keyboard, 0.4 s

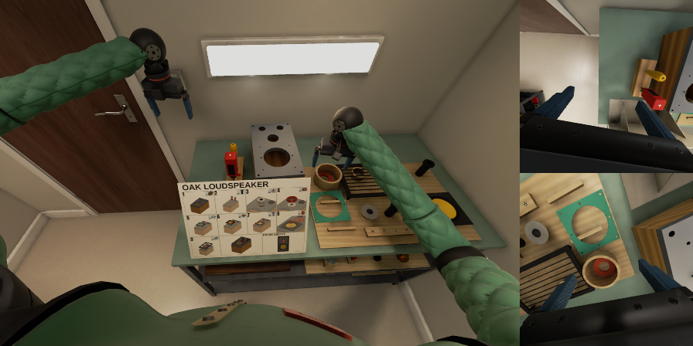R 273 602 525, 0 100 0, -99 0 13, 110. L -301 426 611, 0 100 0, 99 0 -13, 110. Base. Camera 782, 0 78 63, 100 0 0

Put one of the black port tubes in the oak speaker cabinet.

R> d32 f2 s15 q11 x42
